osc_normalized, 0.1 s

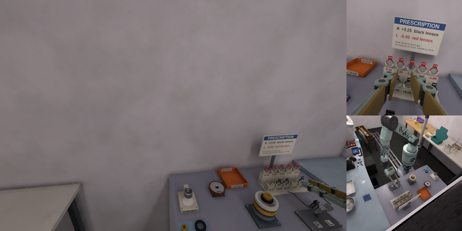R 542 -585 167, 96 8 -28, 9 -100 1, 34. Camera 73 198 757, 93 -11 -34, -12 -99 0

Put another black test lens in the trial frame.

[0.076, -0.015, -0.011, 0.001, 0.110, -0.018, 0.61]
